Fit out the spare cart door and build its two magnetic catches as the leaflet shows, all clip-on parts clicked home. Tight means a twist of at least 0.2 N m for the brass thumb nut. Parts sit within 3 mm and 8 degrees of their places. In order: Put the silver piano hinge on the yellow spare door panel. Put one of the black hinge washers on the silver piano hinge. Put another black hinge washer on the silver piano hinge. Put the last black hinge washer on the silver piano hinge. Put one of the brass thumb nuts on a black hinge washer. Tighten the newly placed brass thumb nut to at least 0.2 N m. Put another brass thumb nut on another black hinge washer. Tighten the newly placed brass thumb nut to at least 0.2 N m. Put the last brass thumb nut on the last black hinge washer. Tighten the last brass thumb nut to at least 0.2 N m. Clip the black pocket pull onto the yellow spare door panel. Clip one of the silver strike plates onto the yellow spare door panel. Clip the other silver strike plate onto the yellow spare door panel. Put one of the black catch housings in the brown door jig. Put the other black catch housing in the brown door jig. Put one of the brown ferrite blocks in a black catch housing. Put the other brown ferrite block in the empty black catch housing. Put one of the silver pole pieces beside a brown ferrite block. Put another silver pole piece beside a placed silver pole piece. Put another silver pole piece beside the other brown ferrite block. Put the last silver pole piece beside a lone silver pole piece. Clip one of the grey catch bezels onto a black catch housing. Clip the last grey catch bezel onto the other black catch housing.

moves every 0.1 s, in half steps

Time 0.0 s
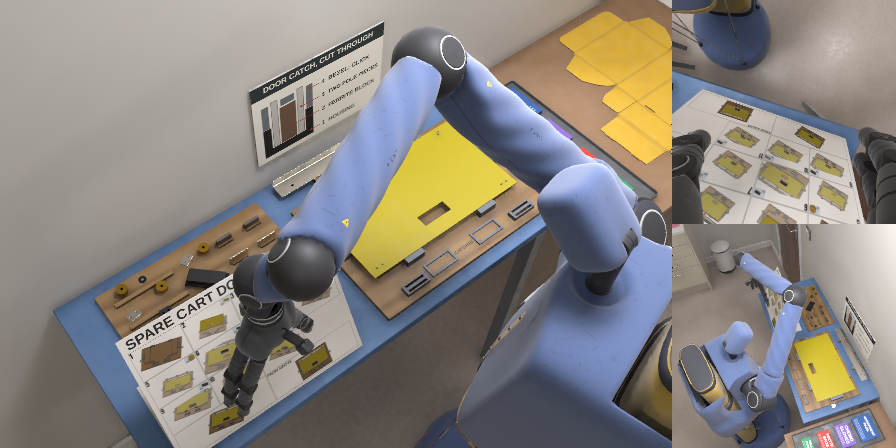C554 R472790387500600499439499421152t500408677i515590678m485590678e536705478

R501498499
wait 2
Re496500504
hold
R503500500e493494507
Re491492508
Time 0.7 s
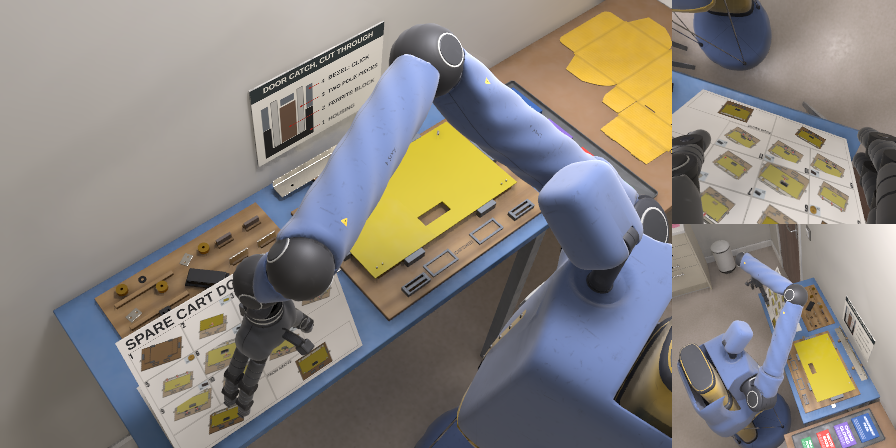C554 R472790388500600499439500421152t500408677i515590678m485590678e536704478

Re490492509
Re490494509
Re488492508
Re487490509
Re487488509
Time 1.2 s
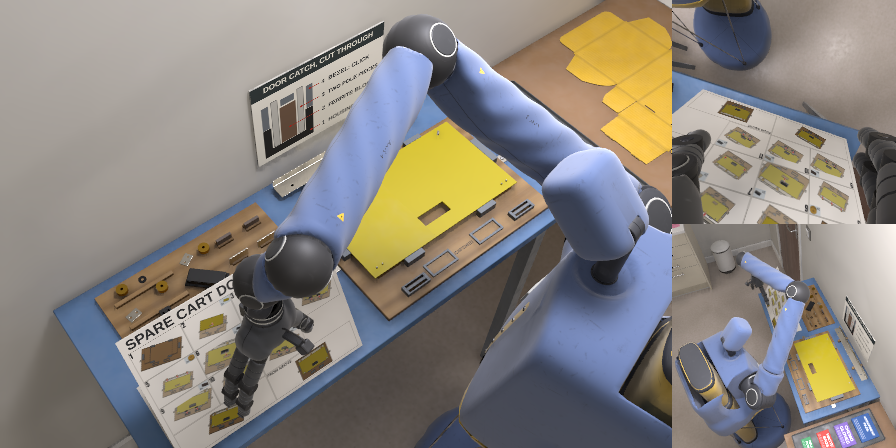C554 R472790388500600499439500421152t500408677i515590678m485590678e533701480

Re487488509
Re485488510
Re484486512
Re485486510
Re485486510
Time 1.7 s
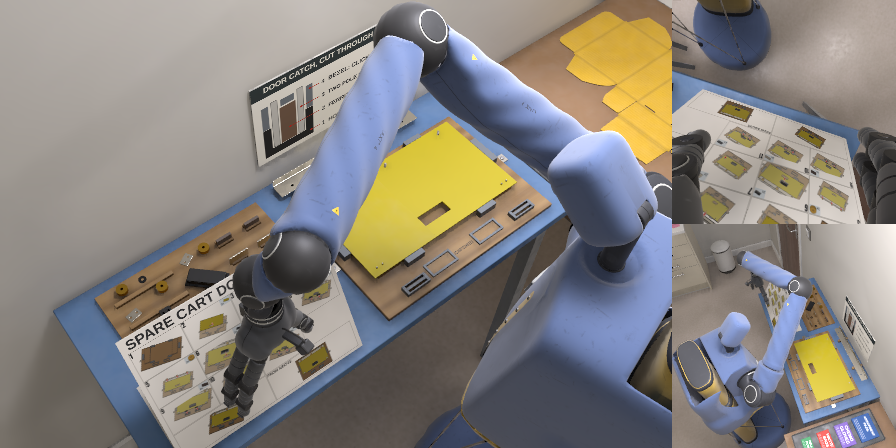C554 R472790388500600499439499421152t500408677i515590678m485590678e529697482

Re484486509
Re484484509
Re484484509
Re484484509
Re484484509
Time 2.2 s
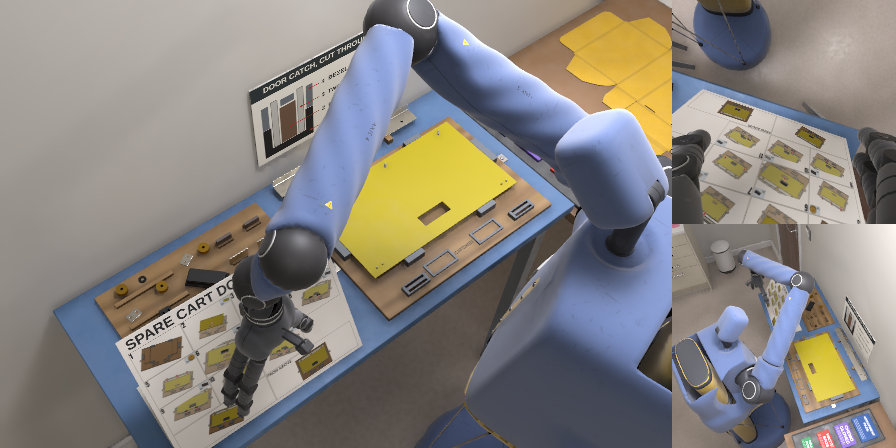C554 R472790388500600499439500421152t500408677i515590678m485590678e525692483

Re484484509
Re485484508
Re487484506
Re487486506
Re487486506
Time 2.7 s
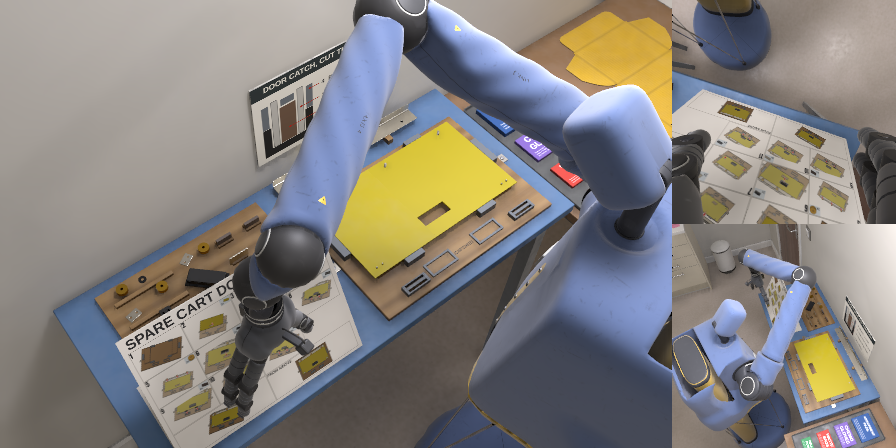C554 R472790387500600499439500421152t500408677i515590678m485590678e521687485

Re487486506
Re487486506
Re487486506
Re488484505
Re488486505
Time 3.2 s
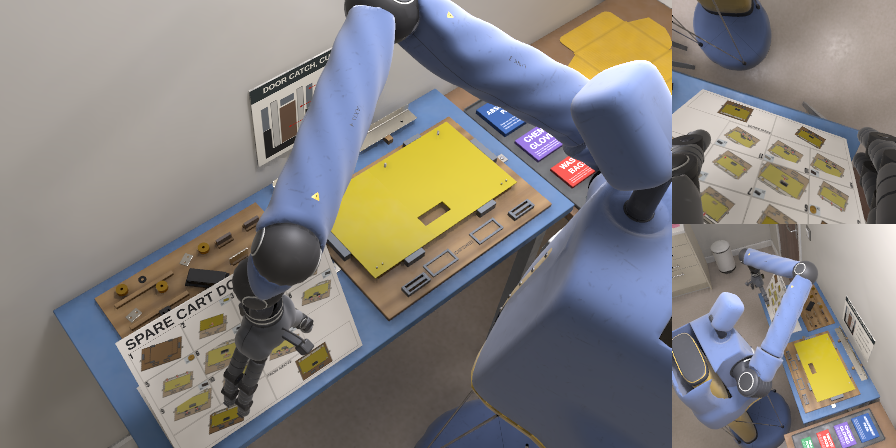C554 R471790388500600499439500421152t500408677i515590678m485590678e518682485

R504498499e488486505
Re488486505
Re488486505
Re489486502
Re490484504
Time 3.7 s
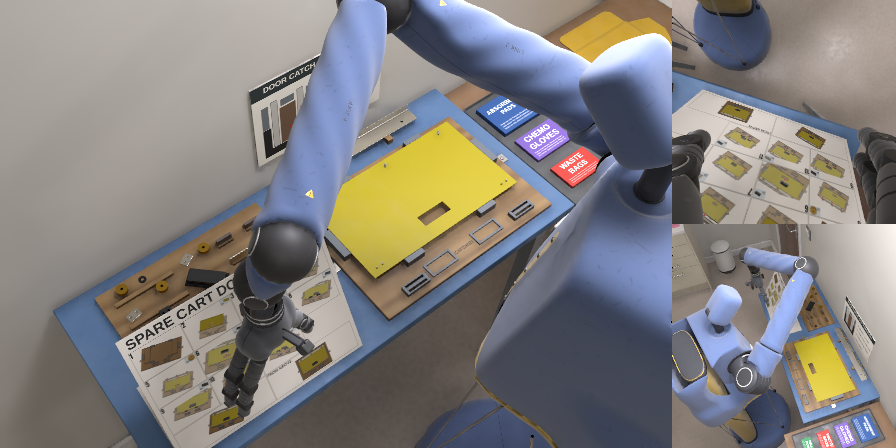C554 R472790387500600499439500421152t500408677i515590678m485590678e515678485

R503496500e490484504
R503496500e490486504
Re493490504
Re494492502
Re496494504
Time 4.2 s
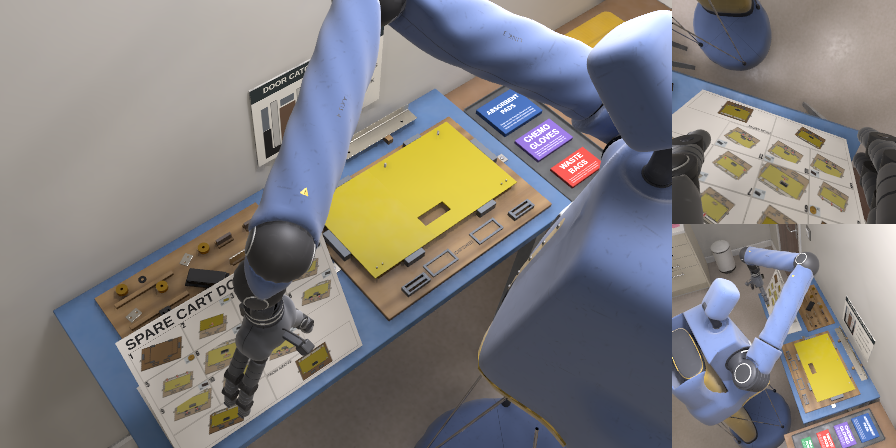C554 R472790387500600499439500421152t500408677i515590678m485590678e512674485

Re496494504
R503496500
Re497496503
hold
hold
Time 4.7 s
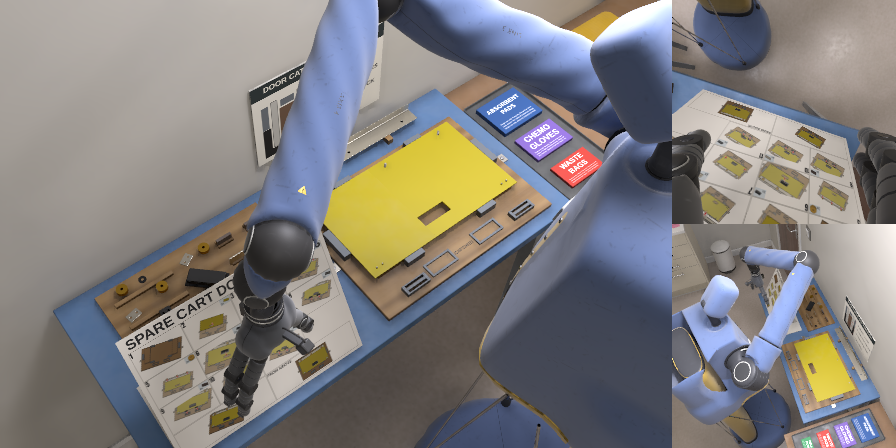C554 R472790388500600499439500421152t500408677i515590678m485590678e511672485

hold
hold
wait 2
B500503500
B500510500
B499519500
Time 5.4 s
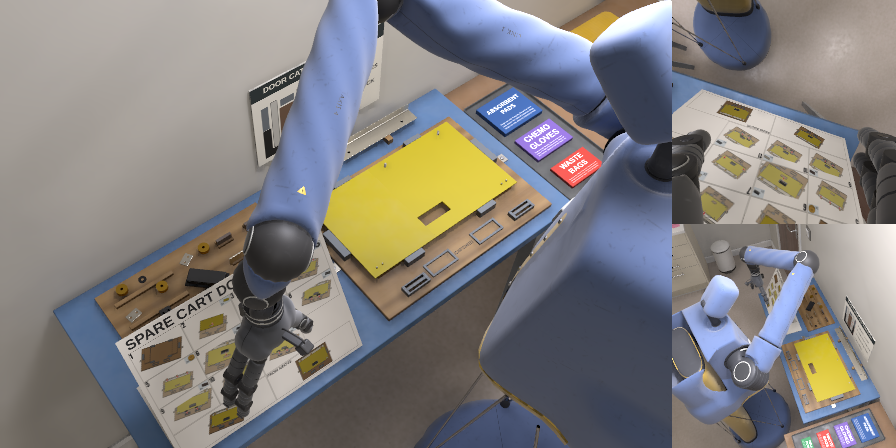C554 R471790387500600499439499421152t500408677i515590678m485590678e510672483

B499527499
B499535499
B499543500
B499549500
B498554499
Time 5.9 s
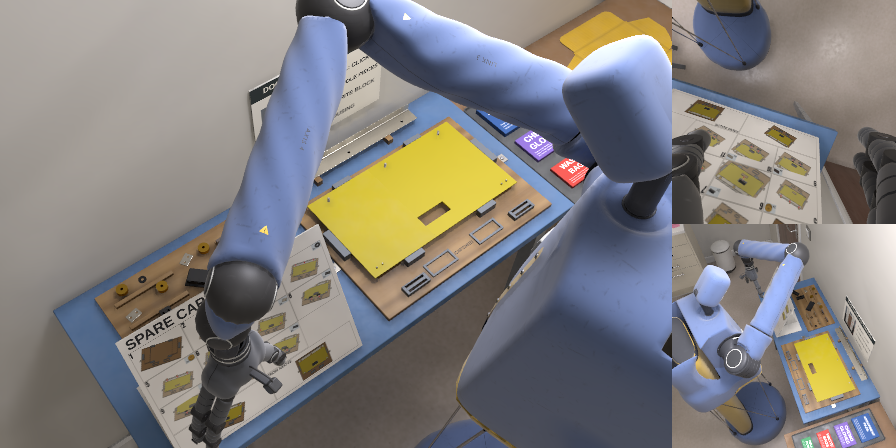C554 R458790370500600499439499421152t500408677i515590678m485590678e498672467

B498559499
B498561499
B498562499
B498562500
B498561500
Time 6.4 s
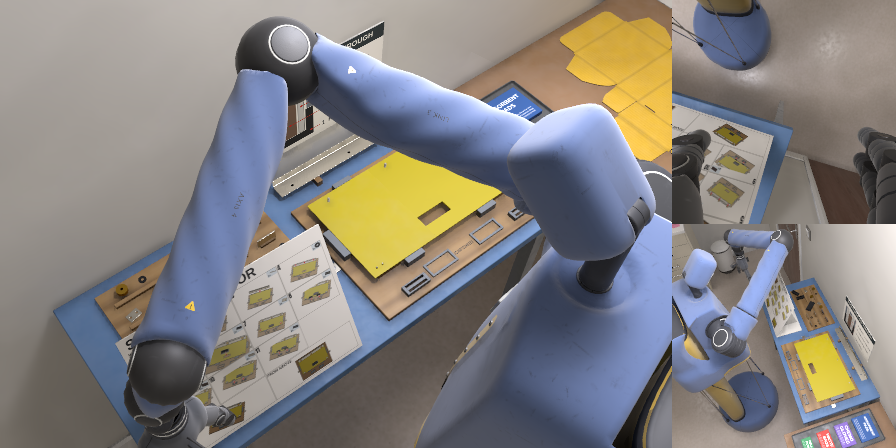C554 R438790343500600499438500421152t500408677i515590678m485590678e479672440

B498558499
B499554499
B499548500
B499542500
B499534500
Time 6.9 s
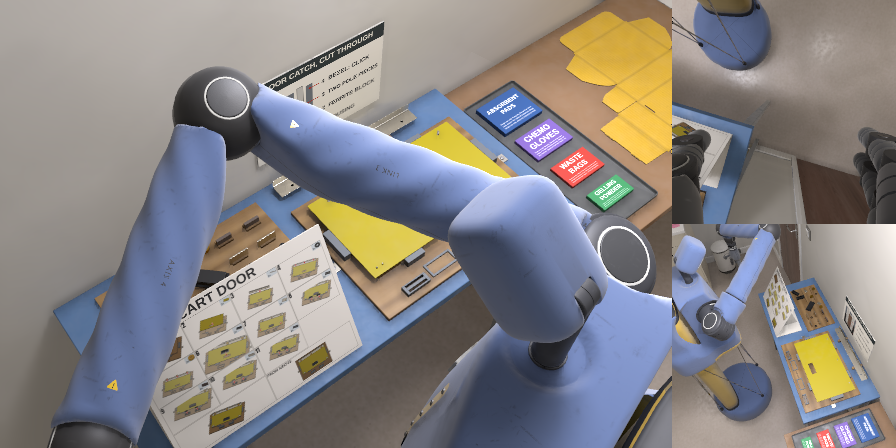C554 R421790320500600499438500421152t500408677i515590678m485590678e462672418

B499526499
B499518499
B500509500
hold
hold
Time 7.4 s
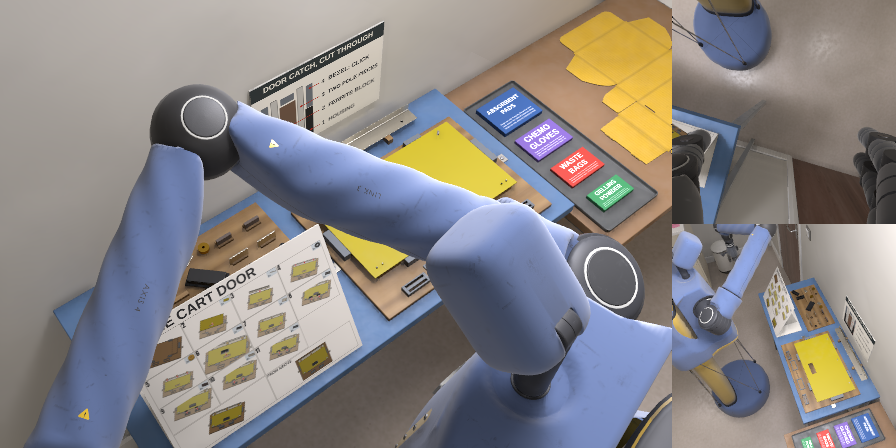C554 R417790313500600499438500421152t500408677i515590678m485590678e457672411

hold
hold
R514498512
R527498533
R544498558
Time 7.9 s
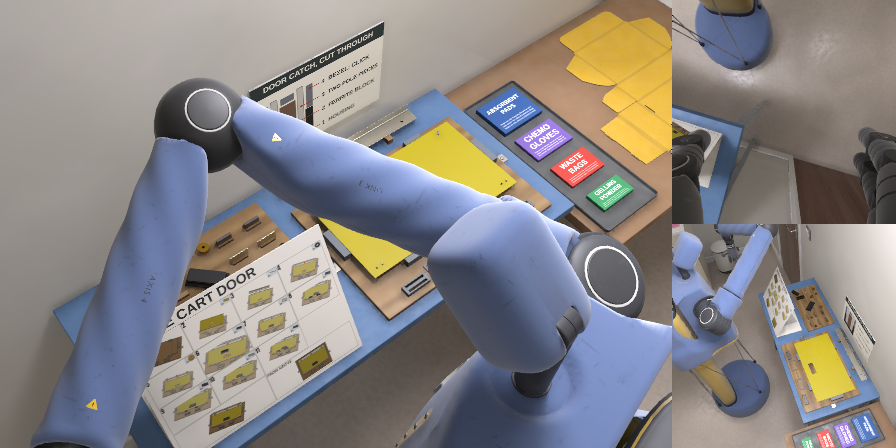C554 R419790317500600499438500421152t500408677i515590678m485590678e458672415

R558498577e525496585
R566498588e535492595
R573500593e540494601
R576500596e545498604
R574498597e550498603
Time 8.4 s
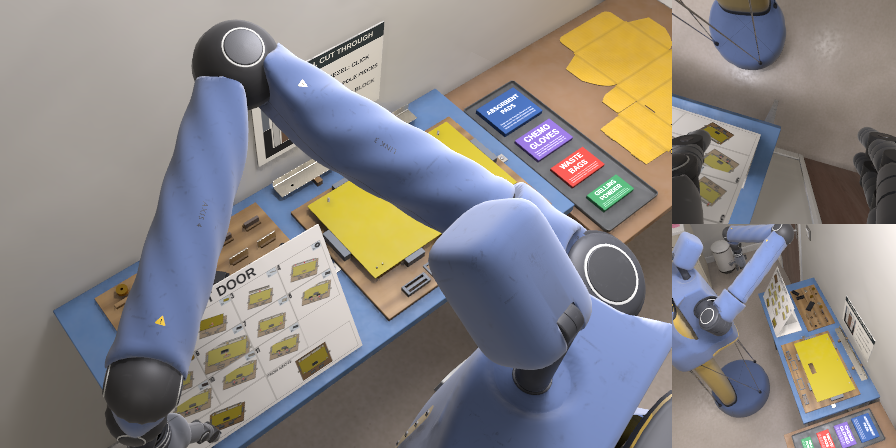C554 R437790342499600499438499421152t500408677i515590678m485590678e468670441

R574500597e556500601
R573500596e561500598
R574500595e567500596
R574500595e573500596
R573500596e579502593
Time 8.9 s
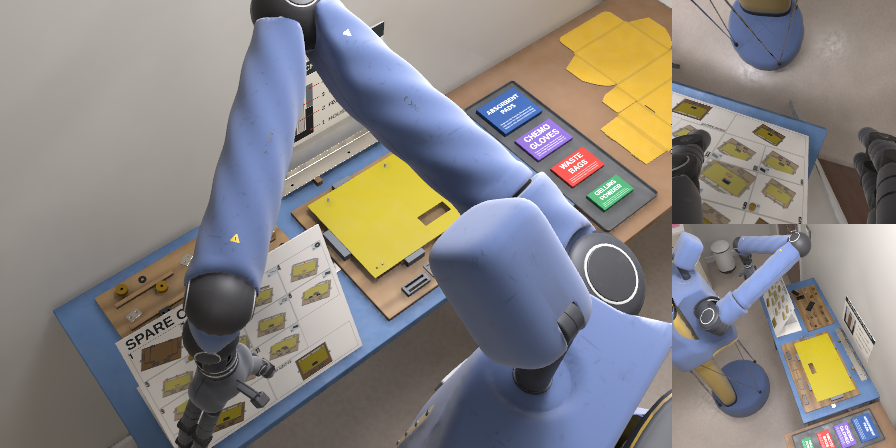C554 R455791367499600499438498421152t500408677i515590678m485590678e486670469

R571500594e586502592
R571500594e593504591
R571500594e600506587
R573500596e610510587
R574500595e620514586
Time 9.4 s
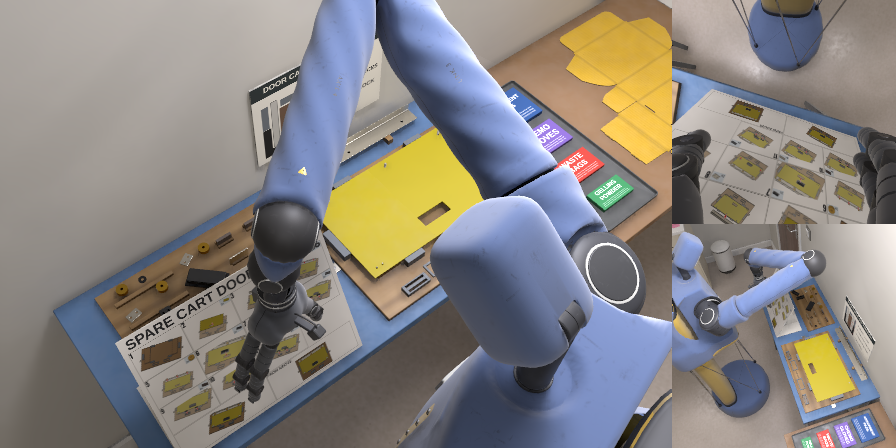C554 R477791397499600498438498421152t500408677i515590678m485590678e514671494

R564498583e613506568
R537498547e569498535
R509498510
R496498496
hold
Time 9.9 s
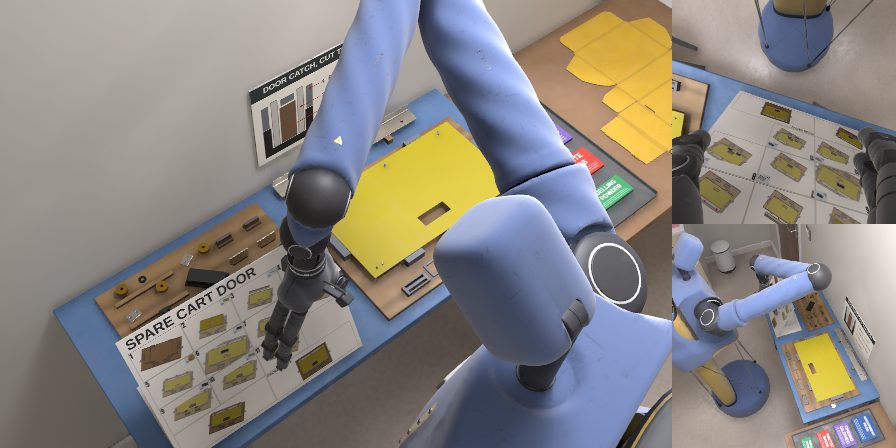C554 R486791409500600499438499421152t500408677i515590678m485590678e528671502

hold
hold
hold
R500494497
R499486496e505492506
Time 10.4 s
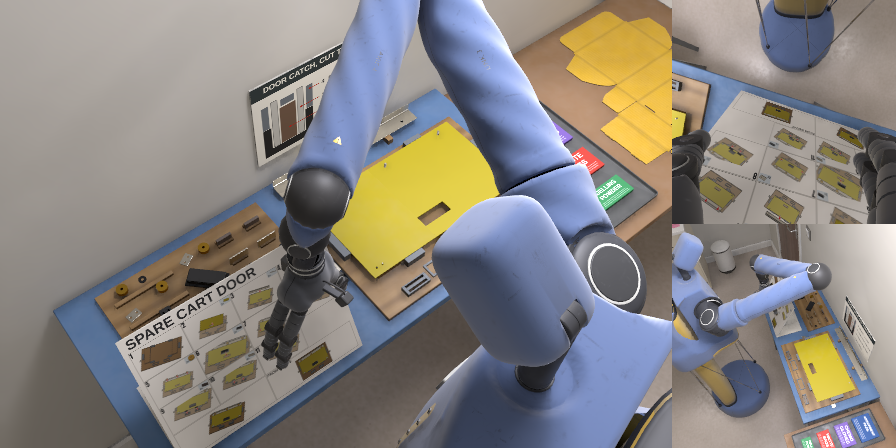C554 R486791409500600499438499421152t500408677i515590678m485590678e529671502

R499474496e504480504
R499462496e505468506
R502454496e510462505
R502446496e514458506
R502452496e511462506
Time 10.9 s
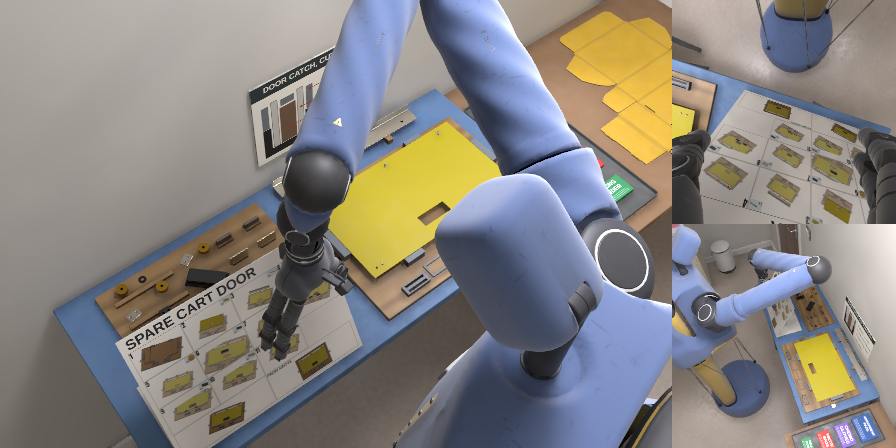C554 R486780409500600499438499421152t500408677i515590678m485590678e529660502

R500458497e508466506
R499460499e508466506
R500458497e508466506
R502460496e505468506
R499460496e505466506
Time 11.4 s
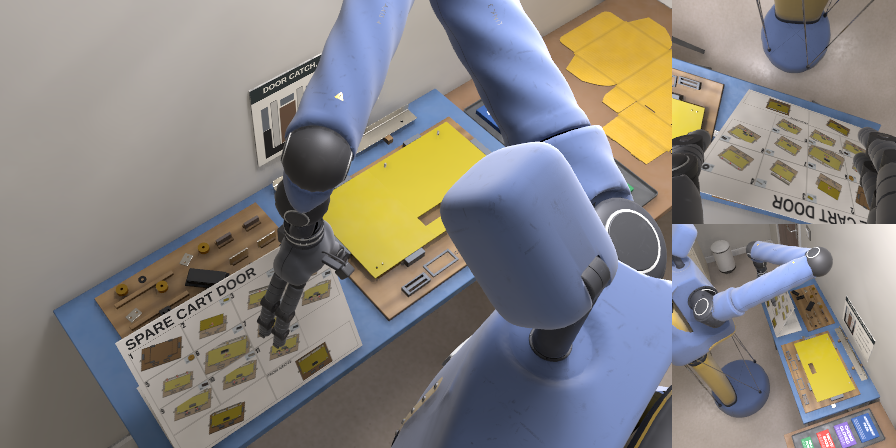C554 R486769409500600499438499421152t500408677i515590678m485590678e529649502

R499460496e505466506
R500458497e508464506
R502456496e508464506
R502456496e508464506
R500458497e508466506
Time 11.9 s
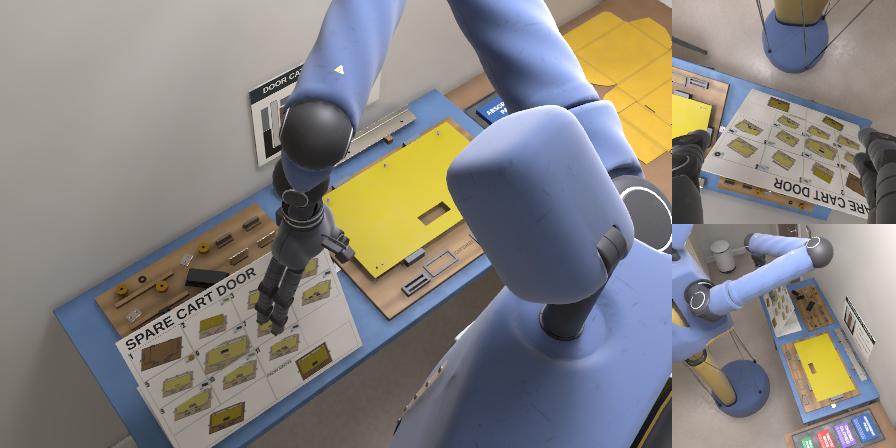C554 R486758409500600499438499421152t500408677i515590678m485590678e529638502

R500462497e505468506
R499470496e501474507
R500482494e501486507
R502494496
hold
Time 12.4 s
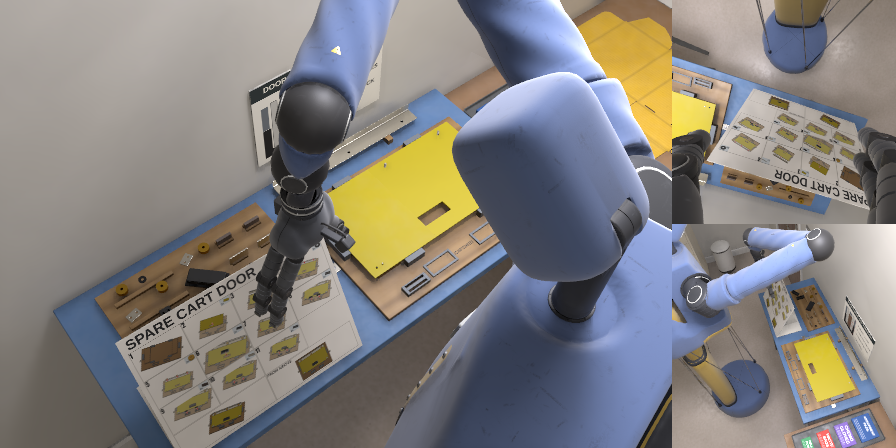C554 R486752409500600499438499421152t500408677i515590678m485590678e528631502

hold
hold
hold
R505504512500506500500e528488507
R511514533500514500500e549482512
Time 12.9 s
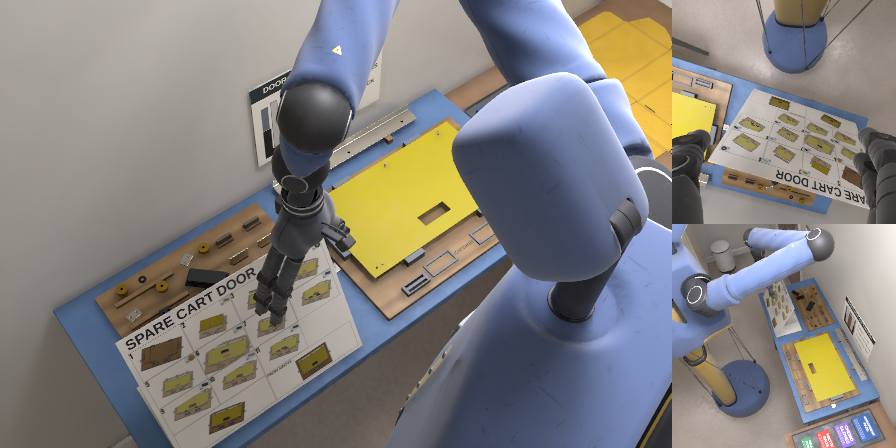C554 R486753411500600499437500423152t500408677i515590678m485590678e530630502

R517522560500526500500e573506534
R523530582500534497500e589538551
R528538596500540497500e602556559
R527544605501544499500e608556554
R527542605503544500500e611552546
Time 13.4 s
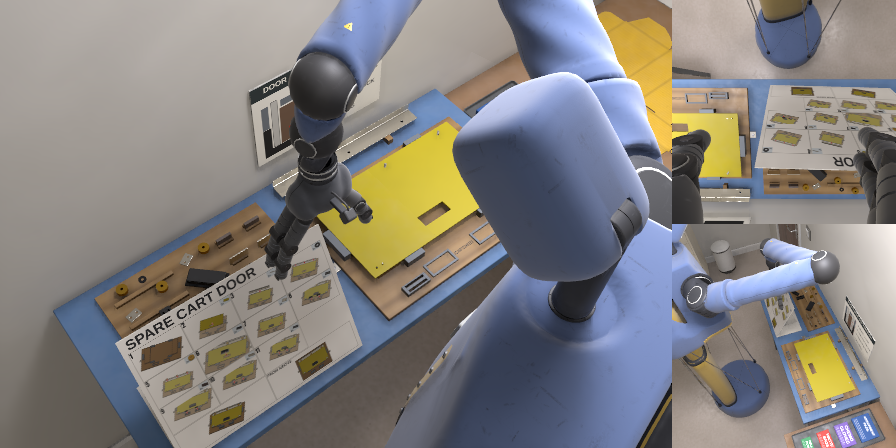C554 R492762435502600498415500448152t500408677i515590678m485590678e554638514

R529542603503544500500e613554539
R527542605501544499500e610554530
R527542605503544497500e602552524
R528542606504544499500e600548518
R527542608504546499500e593548513
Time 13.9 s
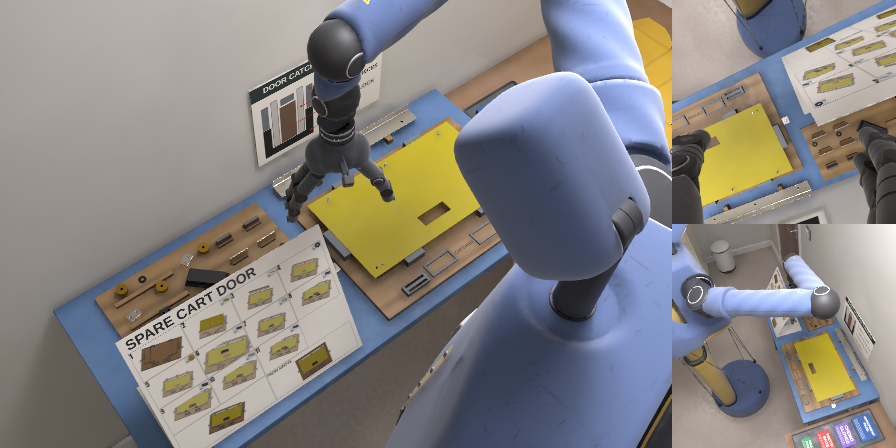C554 R500775466502600497401502488152t500408677i515590678m485590678e583652522

R527542608501546499500e587546507
R526542606503544500500e578540503
R525540599504540499500e564542502
R521536592504538499500e559548503
R522536593504540499500e551542500
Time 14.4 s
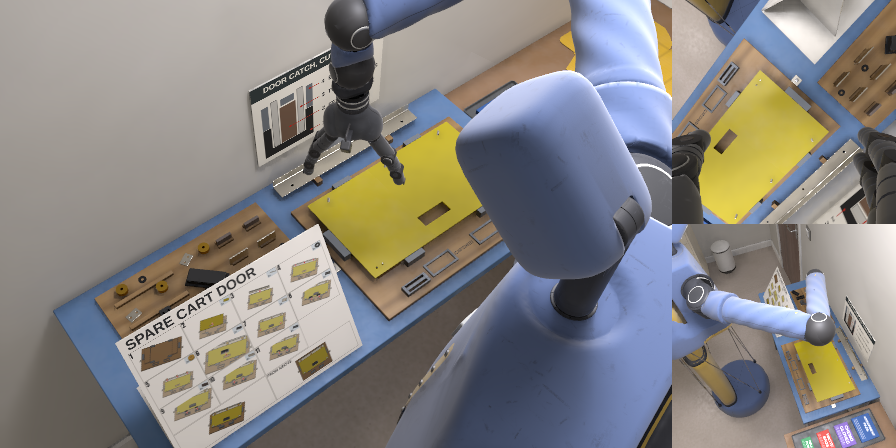C554 R507787492503600496403504525152t500408677i515590678m485590678e602664524

R524538602503542500500e548532497
R527542608503544500500e540530496
R527542608503544497500e531528499
R526544606503544497500e521528500
R523544603503544500500e516524499
